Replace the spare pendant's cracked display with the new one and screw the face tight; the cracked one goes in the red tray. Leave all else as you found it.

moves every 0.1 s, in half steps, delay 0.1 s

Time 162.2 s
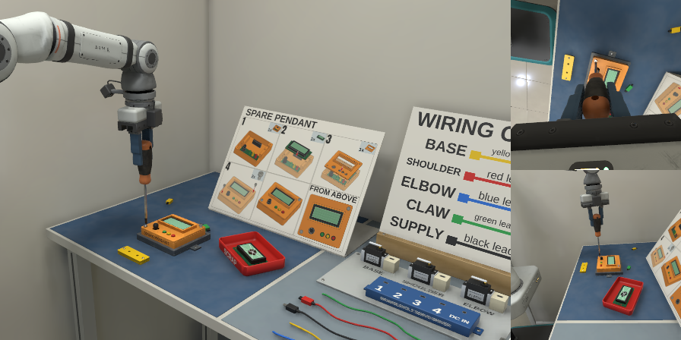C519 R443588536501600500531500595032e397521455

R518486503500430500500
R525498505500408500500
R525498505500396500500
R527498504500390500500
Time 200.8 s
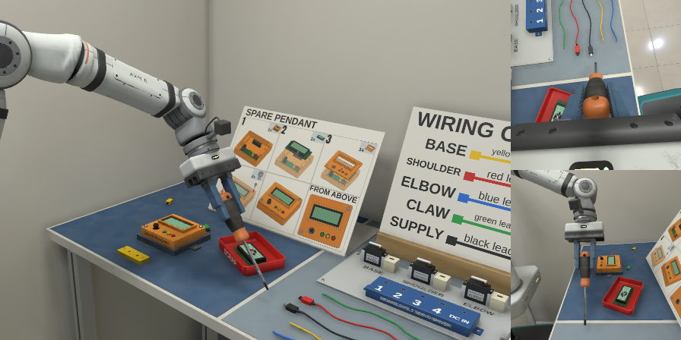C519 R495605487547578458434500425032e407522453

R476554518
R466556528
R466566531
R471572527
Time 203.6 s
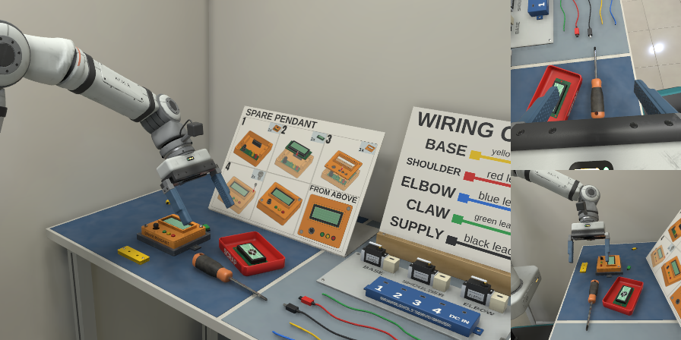C519 R483604496548577458434500425110e403521454

hold
hold
hold
hold
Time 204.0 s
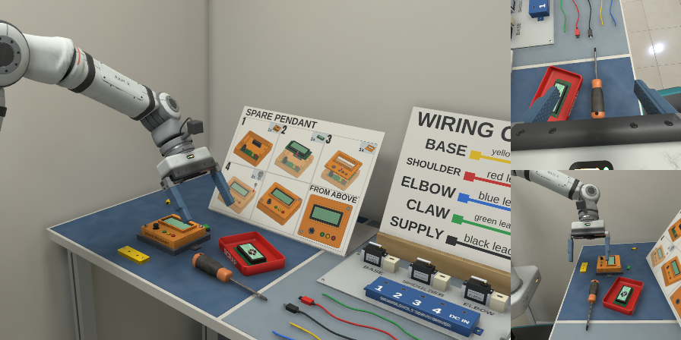C519 R484604496548577458434500425110e403521454

hold
hold
hold
hold
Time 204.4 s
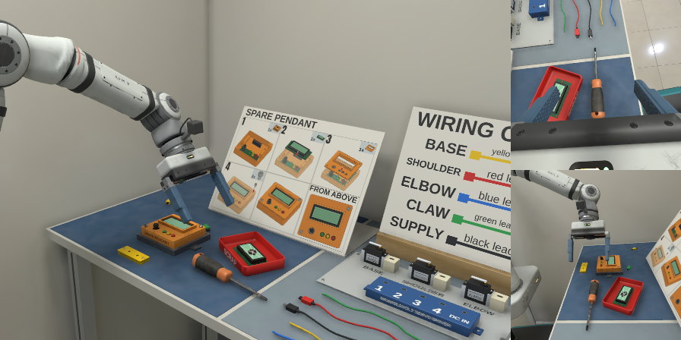C519 R484604496548577458434500425110e403521454

done
